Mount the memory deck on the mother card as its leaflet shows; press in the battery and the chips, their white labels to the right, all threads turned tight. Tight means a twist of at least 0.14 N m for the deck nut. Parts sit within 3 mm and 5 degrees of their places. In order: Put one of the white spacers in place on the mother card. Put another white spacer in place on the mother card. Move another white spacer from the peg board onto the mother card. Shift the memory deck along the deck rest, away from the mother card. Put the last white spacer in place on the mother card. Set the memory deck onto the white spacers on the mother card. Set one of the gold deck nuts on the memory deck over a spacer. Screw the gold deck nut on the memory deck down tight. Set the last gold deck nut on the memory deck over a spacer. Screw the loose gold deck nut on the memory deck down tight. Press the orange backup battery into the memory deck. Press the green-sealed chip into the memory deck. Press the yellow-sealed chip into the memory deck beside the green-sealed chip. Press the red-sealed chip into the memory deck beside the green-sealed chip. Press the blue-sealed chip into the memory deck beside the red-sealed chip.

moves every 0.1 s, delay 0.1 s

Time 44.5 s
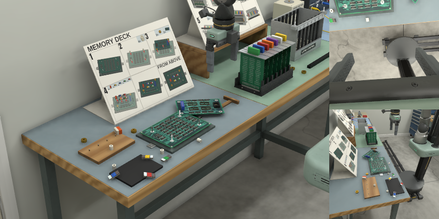C529 R544685652500600500568500574110e627602625

hold
B500501505
B500504518
B500507535
B500510550
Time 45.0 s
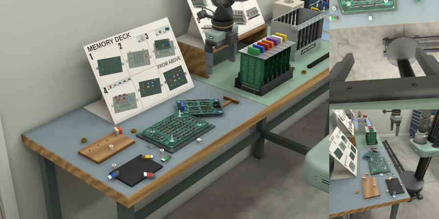C529 R542685647500600500565500576110e627602624

B501512560
B501513564
B501513563
B503512556
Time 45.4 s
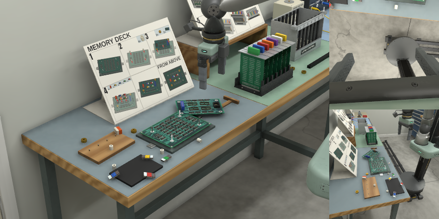C529 R534685621500600500550500587110e622602614

B503509545
B501506530
B500502514
hold
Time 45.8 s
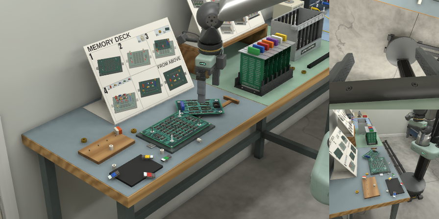C529 R531685603500600500539500592110e618602606

hold
hold
hold
R495508504500496500460
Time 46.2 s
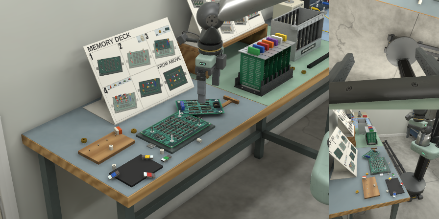C529 R531685603500600500539500592110e618602606

R489517507500491500460
R481529512500484500460
R474539517500479500460
R470546520500476500462
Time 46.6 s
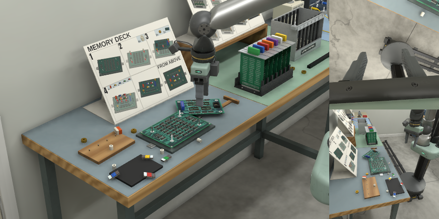C529 R525694607500600500522500598046e612604606

R468548521500474500500
R468548521500473501500
R468549521500473501500
R468549521500474501500
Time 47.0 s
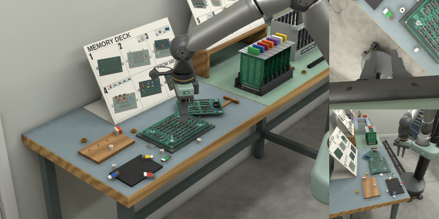C529 R511715617500600500482500598023e593613611

R468549521500474501500
R471547519500476501500
R476542516500480500500
R484533510500487501500
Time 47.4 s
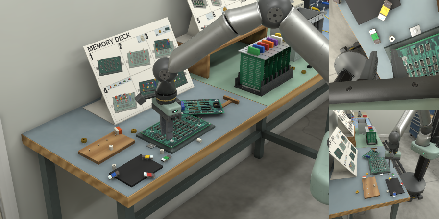C529 R498736626501600500447501585023e576628619

R492523505500493501500
R497510502
hold
R500500500
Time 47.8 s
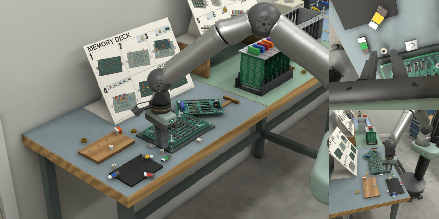C529 R495745628500600499439501579023e570636623

hold
R500501499
R501506499
R502512500
R501515500
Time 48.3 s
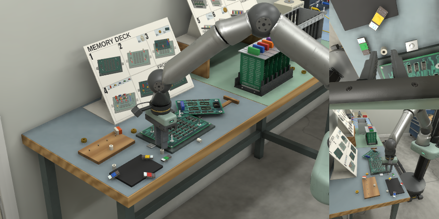C529 R495746628500600500439500580023e570636622

R500513500501500500500
R500507500
hold
hold
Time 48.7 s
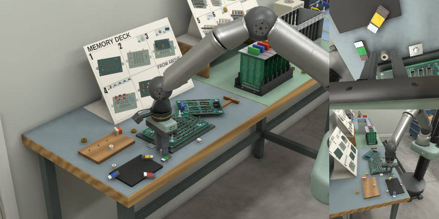C529 R495751628500600500439500580023e568639622

R500500500
R500500500500500500477
hold
hold
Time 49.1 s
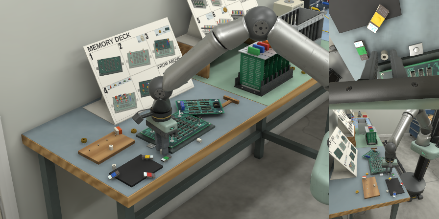C529 R495751628500600500439500580012e568639622

hold
R500499500
R501490502
R504480507500502500500
R511473520500507500500
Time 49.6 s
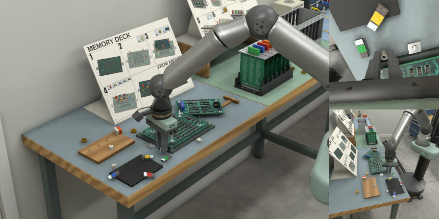C529 R496748629500600500440500580012e569638622

R517474531500511500500
R516484529499511500500
R512496520500507500500
R506501510500503499500
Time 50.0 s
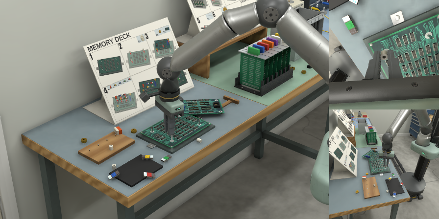C529 R502739640500600500452500588012e576630626

hold
hold
hold
hold
R500501499501500500500
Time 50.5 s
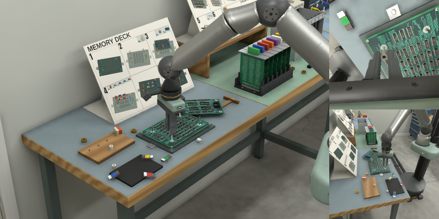C529 R503740641500600500453500588012e576630627

R500502499
R500504499
R500506500
R500506500
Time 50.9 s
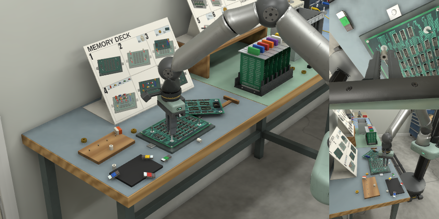C529 R503741641500600501453500588012e576630627

R500506500
R499506500
R500505499
R499506499
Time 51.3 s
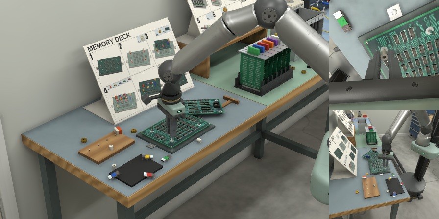C529 R503743641501600501453500588012e575631627

R499506499
R499506499
R499506499
R500506499
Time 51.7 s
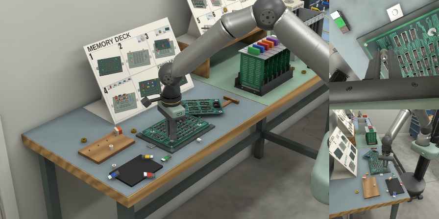C529 R503745641501600501453500588012e574632627

R500505499
hold
R499502500
hold
hold
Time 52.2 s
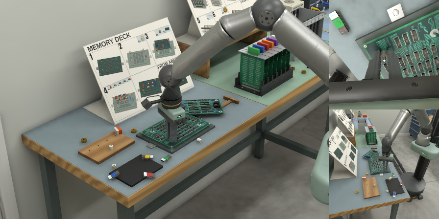C529 R503747641501600501453500588012e573633627

R500500500
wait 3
R500500500500500500511
hold
hold
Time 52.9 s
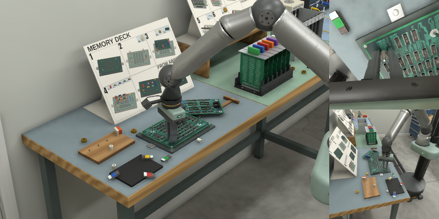C529 R503747641500600501453500588023e573633627

hold
R500498500
R499492500500501500500
R496484497500503500500
R485479488501511501500
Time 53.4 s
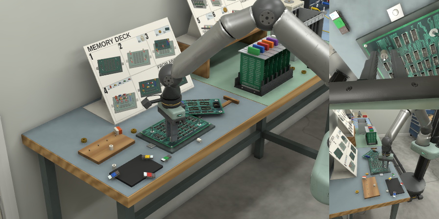C529 R503746641500600501454500589023e574632627

R473479479501521502500
R462488471502529503500
R456497467502534504500
R453500463501536505500
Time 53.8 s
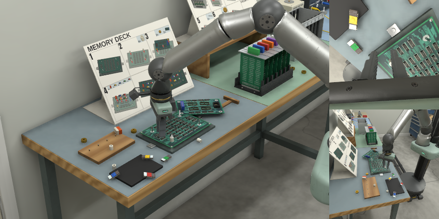C529 R492738633498600503481497598023e571634619

R454500464501536505500
R454500465501536506500
R455502465500535506500
R460508470499531506500
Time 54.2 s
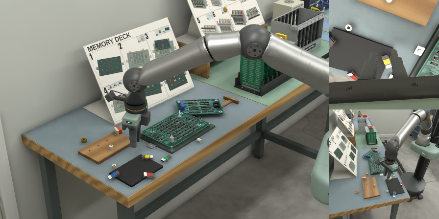C529 R471738618494600507535496593023e560649606

R467514476499525505500
R480516486500514504500
R492515494500506502500
R498508499
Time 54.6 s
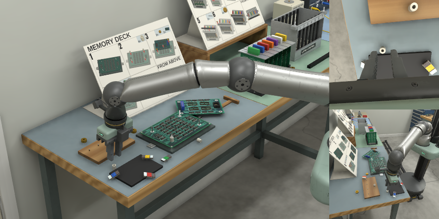C529 R458743607490599510566499575023e552669600

hold
hold
hold
R500506501
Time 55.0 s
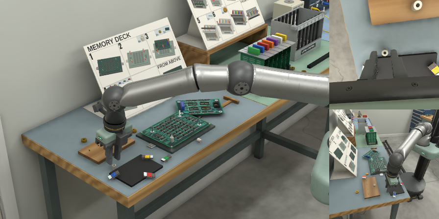C529 R457745607490599510568500573023e552671600

R500513501
R500515501
R500513501
R500507500
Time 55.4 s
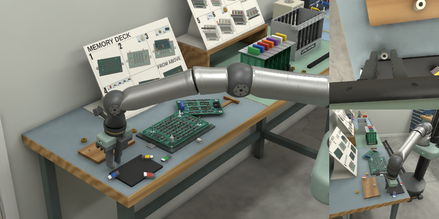C529 R457749607490599510568500574023e552673600

hold
hold
hold
R500500500500500500477
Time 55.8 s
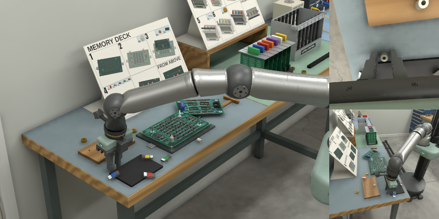C529 R457751607490599510568500574023e551674600

hold
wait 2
R500499501500499500500
R503493505500497500500
R507486513500493500500
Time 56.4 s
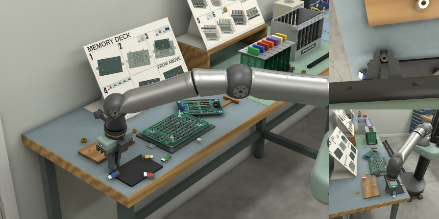C529 R457751607490599510567500574011e551673600

R514484527500484499500
R522487541499475498500
R528487550499470499500
R530487553499468500500
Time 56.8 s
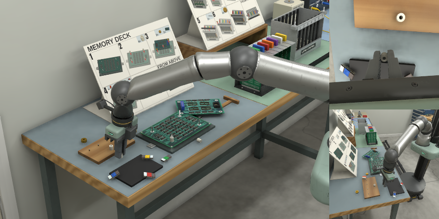C529 R463745619489599507548500588011e555659607

R530488553500467499500
R529489553500467500500
R528491550500469501500
R526494546500472501500
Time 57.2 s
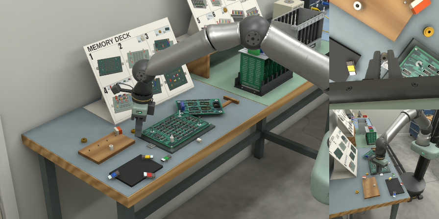C529 R477740642487599500501500600011e565644624

R517502531500481500500
R509509517500489500500
R504508507501495500500
hold
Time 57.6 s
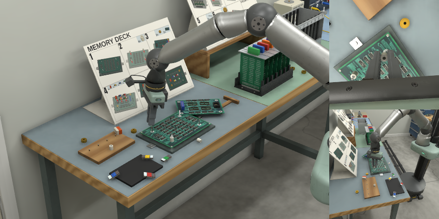C529 R485740656487599496470500596011e570641636

hold
hold
hold
R499501500
R499502500
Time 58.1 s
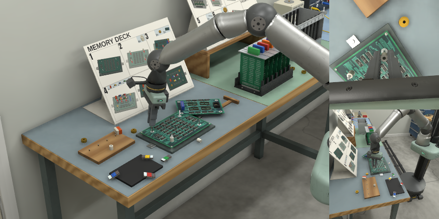C529 R486741656487599496469500595011e570641637

R500504500
R500505500
R500506500
R500506500
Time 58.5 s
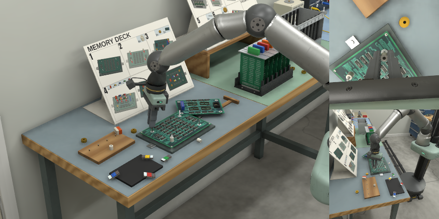C529 R485742656487599496469500595011e570642637

R500506500
R500505500
R500505500
R500506500
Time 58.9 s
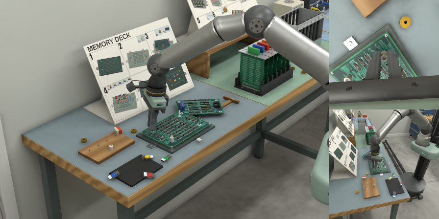C529 R485745657487599496469500595011e569643637

R500506500
R500504500
hold
hold
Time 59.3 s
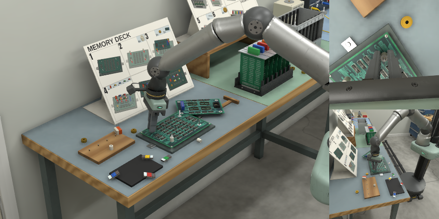C529 R485747657487599496469500595011e569644637

R500500500500500500512
hold
hold
hold
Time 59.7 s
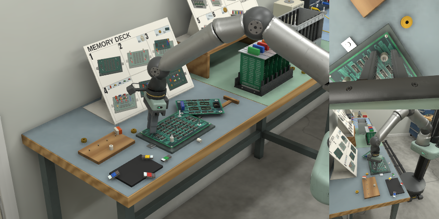C529 R485747657487599496469500595023e569644637

R499497500
R498488499
R493479494500502501500
R479477482499507502500
R464482470499511504500
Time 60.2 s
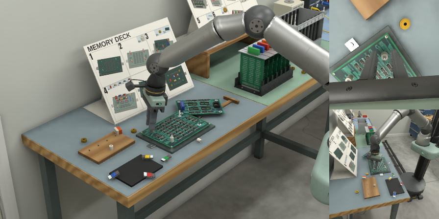C529 R484742656486599496471499596023e569642636

R455492463500514505500
R452498460500515505500
R452502461499515505500
R459505467499513505500
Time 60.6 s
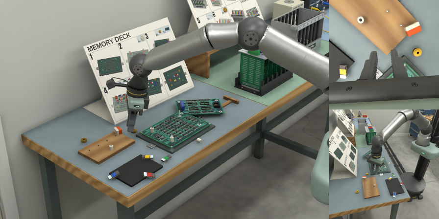C529 R465737641479598499490499600023e561650625

R473510478499508504500
R486512488499504502500
R495507497500502501500
hold
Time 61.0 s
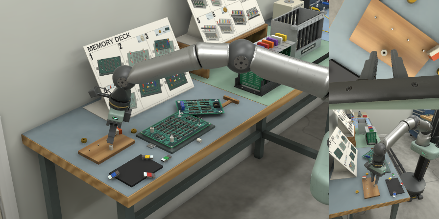C529 R453741631475597501504500600023e555663619

R500500500
hold
R500502500
R501508501
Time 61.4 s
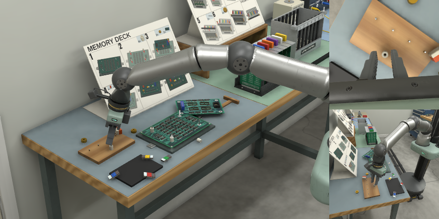C529 R452742630474597501505500600023e555663618

R501513501
R500514501
R500512500
hold
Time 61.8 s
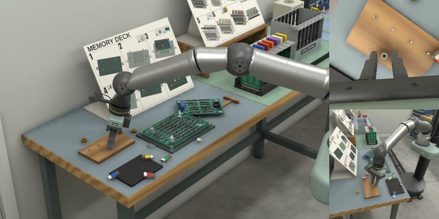C529 R452746631474597501505500600023e554665619

hold
hold
hold
R500500500500500500477
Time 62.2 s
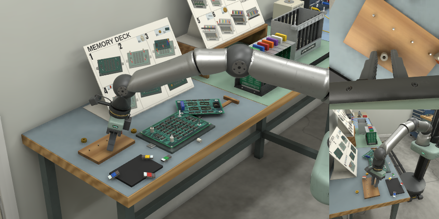C529 R452748631474597501505500600023e554666619

hold
hold
hold
R501499501
R507495504500501500500
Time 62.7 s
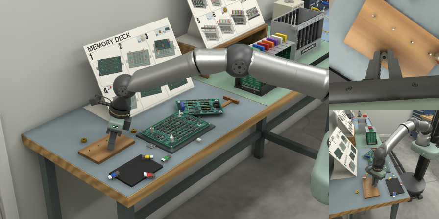C529 R452748631474597501505500600011e554666619

R516490509500502500500
R531489516500504500500
R543492523500506499500
R550493527500507499500
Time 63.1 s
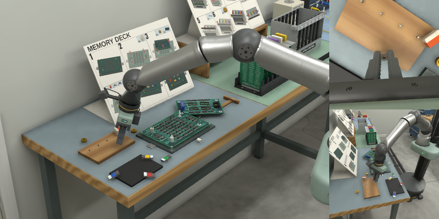C529 R463744636474596503509500600011e558654620

R553493528500507499500
R555493529500507499500
R555494529500507499500
R555494529500507499500
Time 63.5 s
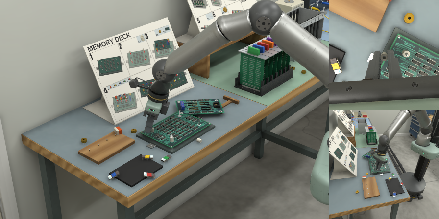C529 R486741648475597505520500598011e571635624

R555494528500507500500
R554494528500507500500
R552494528500507499500
R549496526499507499500
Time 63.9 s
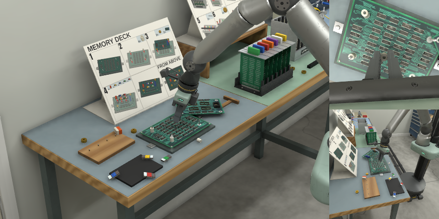C529 R510738660475596508530500595011e585622628

R542500522500506500500
R528507515500504500500
R514511508
R505508503
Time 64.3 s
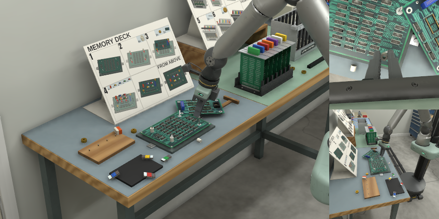C529 R526740668476597510537500593011e594616632

hold
hold
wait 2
R499501500
R499502500
